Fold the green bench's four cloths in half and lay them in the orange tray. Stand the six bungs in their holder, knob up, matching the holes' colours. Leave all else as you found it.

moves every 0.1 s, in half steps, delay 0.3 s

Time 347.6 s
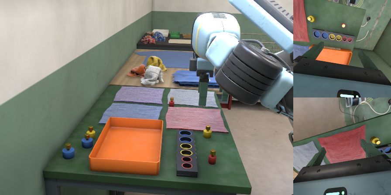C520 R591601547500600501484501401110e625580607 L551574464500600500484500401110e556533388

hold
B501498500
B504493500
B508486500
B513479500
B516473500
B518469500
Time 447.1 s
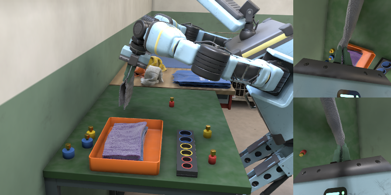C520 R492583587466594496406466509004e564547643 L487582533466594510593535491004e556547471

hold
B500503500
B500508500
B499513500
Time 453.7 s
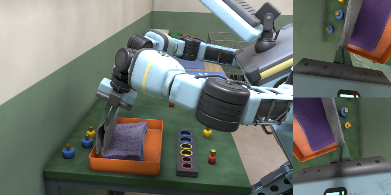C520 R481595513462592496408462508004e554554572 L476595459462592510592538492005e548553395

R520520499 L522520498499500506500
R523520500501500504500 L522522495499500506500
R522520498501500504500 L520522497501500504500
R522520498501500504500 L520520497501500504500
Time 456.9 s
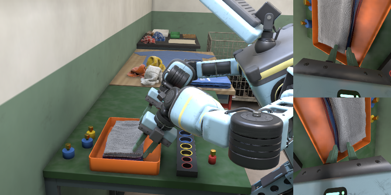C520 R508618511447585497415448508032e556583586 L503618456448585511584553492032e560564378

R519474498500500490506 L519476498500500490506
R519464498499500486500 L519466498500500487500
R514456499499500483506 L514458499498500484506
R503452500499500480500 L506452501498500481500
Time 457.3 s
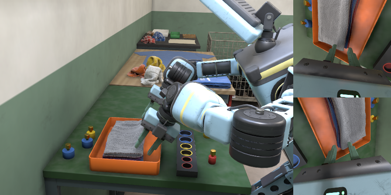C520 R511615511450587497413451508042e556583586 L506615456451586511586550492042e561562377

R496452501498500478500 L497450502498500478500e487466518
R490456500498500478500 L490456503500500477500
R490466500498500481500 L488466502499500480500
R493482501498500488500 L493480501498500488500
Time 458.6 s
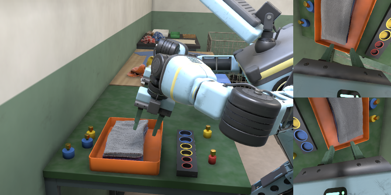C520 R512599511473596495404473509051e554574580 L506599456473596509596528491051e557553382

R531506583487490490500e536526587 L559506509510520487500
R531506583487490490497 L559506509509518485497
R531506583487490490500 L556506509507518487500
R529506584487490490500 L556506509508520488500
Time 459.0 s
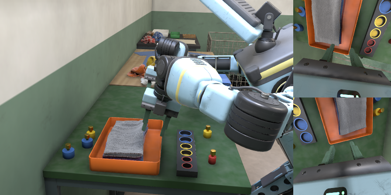C520 R516600523477596487403477505048e558578594 L515600457480597516596523483048e560555379

R529506584487490490500 L557506508510520487500
R529504582488490492497 L559506507509518485500
R529506582488490492500 L559506509509518485500
R531506583487490490500 L557506508510518487496
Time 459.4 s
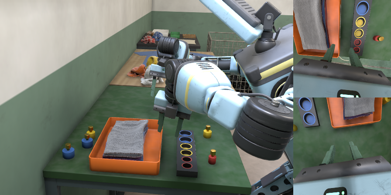C520 R522601541485596476401485500045e568583611 L527602459492597524594515471045e564557376

R529506584487490490500 L557506508510520487500e517504486
R531504583487490490500 L557504508510520487497
R531504583487490490500 L557504508509520485500
R529506582488490489496 L557506508509518485500
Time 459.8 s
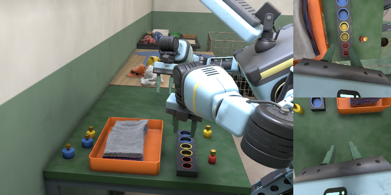C520 R529603559493594466401491494042e581587625 L540603461505595531591508459043e567560373

R527512578488490492500 L556512506510518487500
R526522571488492492500e552498530 L553520506508518488500
R522532557492494493500 L543530506507514489500
R514538540495496497500 L532538505505510493500
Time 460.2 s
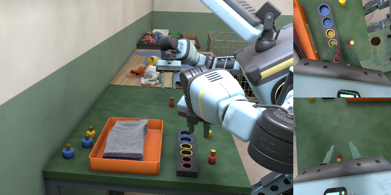C520 R536603576503590457401497487038e594587634 L552604462519592535585503447040e570561371

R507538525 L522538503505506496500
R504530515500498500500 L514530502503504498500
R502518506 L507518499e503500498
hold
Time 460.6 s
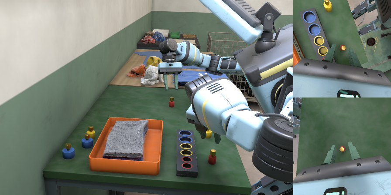C520 R541610589509587451402500482038e604588639 L562610463530588538578500438040e571565369

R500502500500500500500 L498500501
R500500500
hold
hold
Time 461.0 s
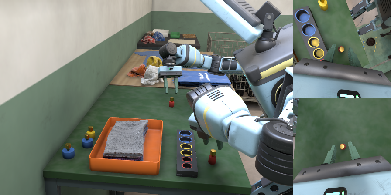C520 R541614591510587451402500481038e606589640 L564614463531587538577500437040e572565369

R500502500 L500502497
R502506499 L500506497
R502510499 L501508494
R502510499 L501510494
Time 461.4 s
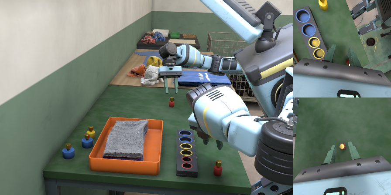C520 R541614591510586451402500481038e606589640 L564614464531587538577500437040e572566369

R503510500 L501510494
R503512500 L501510494
R503512500 L502510496
R502512499 L500510497
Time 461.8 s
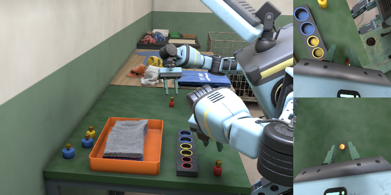C520 R541615590510586451402500481038e607589640 L564616463531587538577500436040e573566369

R500512500 L499512498
R500512500 L500512500
R500512500 L500510500
R500512500 L500510500
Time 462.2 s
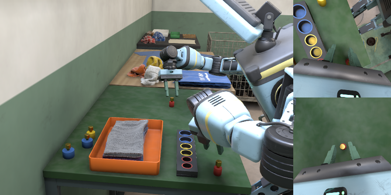C520 R542618590510586451402500481038e608590640 L564618462531587538577500437040e574567368

R500510500 L500512500
R500508500 L500510500
R500508500 L500506500
hold
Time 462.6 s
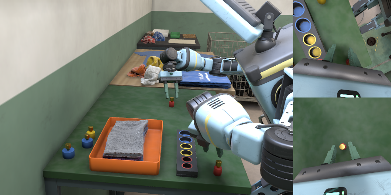C520 R542620590510586451402500481038e608591640 L564620462531587538577500437040e574568368

L500502500
hold
hold
R500498500500500500462 L500500500500500500460
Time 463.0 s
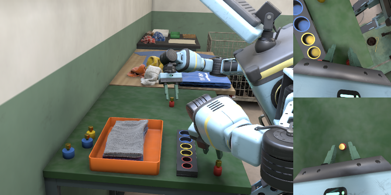C520 R542622590510586451402500481038e608591640 L564622462531587538577500437040e574568368

hold
R500500500
hold
hold
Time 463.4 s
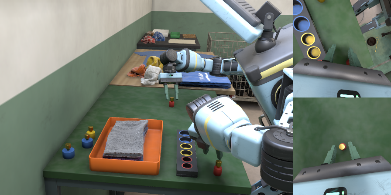C520 R542622590510586451402500481033e608591640 L564622462531587538577500437036e574568368

hold
hold
hold
hold
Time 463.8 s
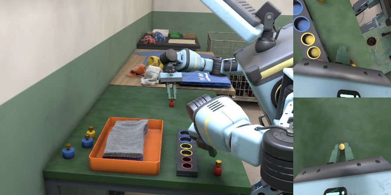C520 R542622590510586451402500481016e608591640 L564622462531587538577500437000e574568368

hold
L499488498500500500510
L500478497500500500529
L501468494
L503464490500500500520
L503470478500502500500
L502482468500504500503
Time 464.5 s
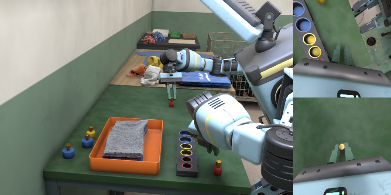C520 R542622590510586451402500481016e608591640 L564619461531587538577500437021e574568368

L503490459500506500500
L505492458500506500500
L503496462500506500500
L501502469
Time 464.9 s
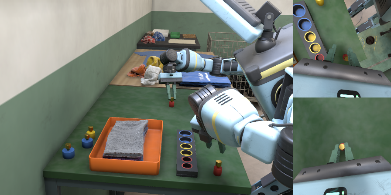C520 R542622590510586451402500481016e608591640 L564613456532587538576500435036e579566365

L501508476499504498500
L500510484499504498503
L499506493
hold
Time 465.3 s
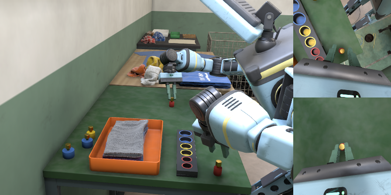C520 R542622590510586451402500481016e608591640 L565613448533587537574500433036e586567362

L500500500
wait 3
L500502500
L500506500
L500510500
L497512500
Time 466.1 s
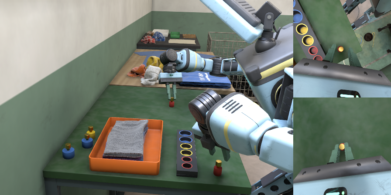C520 R542622590510586451402500481016e608591640 L565614446534587536573500431039e588567361

L497512500
L500512500
L500512500
L500512500
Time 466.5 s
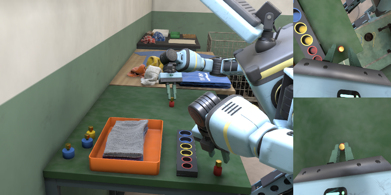C520 R542622590510586451402500481016e608591640 L564616446534587536573500431039e588568361

L500510500
L500510500
L500512500
L500512500
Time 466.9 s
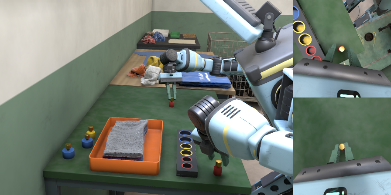C520 R542622590510586451402500481016e608591640 L564619446534587536573500431039e588568361

L498510501
L498508501
hold
hold
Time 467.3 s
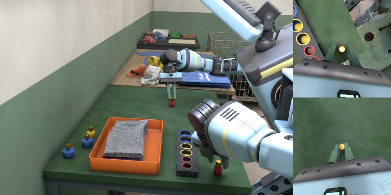C520 R542622590510586451402500481016e608591640 L565621446534587536573500431039e588569361

hold
L500500500500500500461
hold
hold
hold
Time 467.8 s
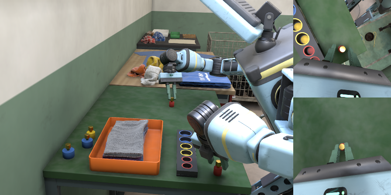C520 R542622590510586451402500481016e608591640 L564622446534587536573500431039e587569361

hold
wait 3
R500486500 L499486498
R500470497 L497472500
R501456489 L493464501
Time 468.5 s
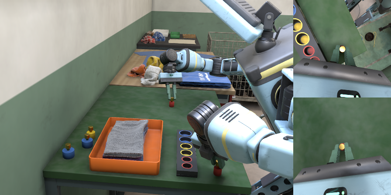C520 R542622590510586451402500481016e608591640 L564622447534587536573500431017e587569361

R501456479500498500500 L488464502500498500500
R502466460500494500500 L478474502502496499500
R502480445500494500500 L470486504500494500500
R503488436500494500500 L465494505500492500500
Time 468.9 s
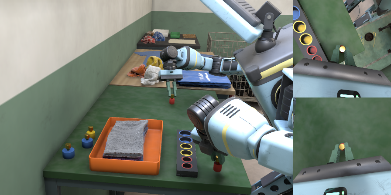C520 R542617590510587451402500481016e607590640 L564617446534587535573500431017e587568362

R504490435499492498500 L465496505501492502500
R503490433499492498500 L467496503501494502500e482492507
R503490433500494500500 L467496503500494500500e482490507
R503492433498494501500 L465496505500492500500
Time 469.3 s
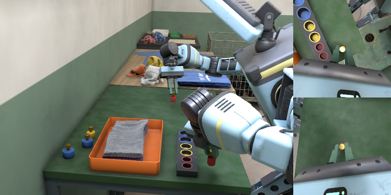C520 R542611579511587452403500477016e601590637 L558613447532587537576500435017e584567363

R503492433498492501500 L467498506500492500500
R505494432500492500500 L468500505500494500500
R504494435500494500500 L468504505500494500500
R504496441500496500500 L471506505500494500500
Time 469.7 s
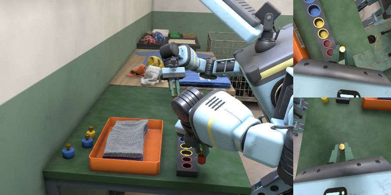C520 R543609565514586452404500472016e593592632 L551613448530587539579500439017e580566364

R504498448500496500500 L475508504
R504500461 L481506502501496502500
R502500473 L487504503
R502500486 L494502502
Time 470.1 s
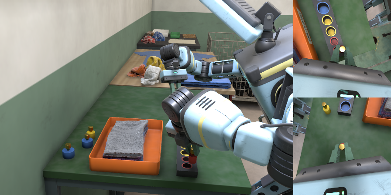C520 R544608551516587453405500468016e584594625 L544613449529587540582500442017e577566366

hold
R500500500499498498500
hold
R500500500500500500500
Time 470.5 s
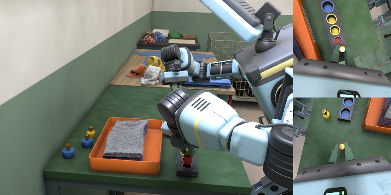C520 R544608544517587453406500467016e581594622 L541614450528587541583500444017e575566367

hold
hold
L500502497
L499506496
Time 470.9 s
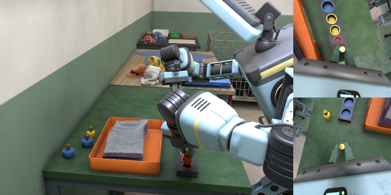C520 R544608544518586453406501466016e581594622 L541614450528587541583500444017e575566367

L498510497
L499510498
L500510500
L500512500
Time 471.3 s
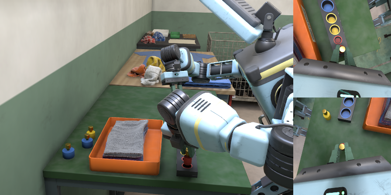C520 R544608544517586453406500466016e581594622 L541615449527587541583500444017e575567367

L500512500
L500512500
L500512500
L500512500
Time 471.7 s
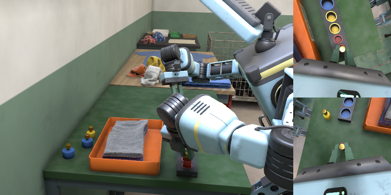C520 R544608544517586453406500466016e581594622 L541617449528587541583500444017e575567367

L500510500
L500510500
L500500500
hold
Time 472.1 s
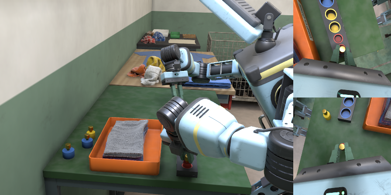C520 R544608544517586453406500466016e581594622 L541620449528587541583501444017e575568367

hold
hold
hold
hold
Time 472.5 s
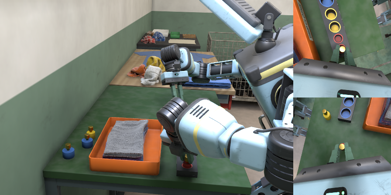C520 R544608544517586453406500466016e581594622 L541620449527587541583501444017e575568367

L500500500499500498514
hold
L500500500500500500500
hold
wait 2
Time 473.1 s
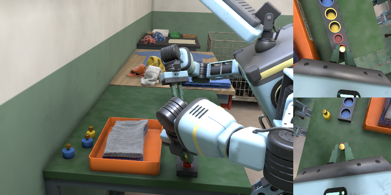C520 R544608544517586453406500466016e581594622 L541620449528587541583500444017e575568367

L500496500
L500486500
L502474499500500500503
L502462499
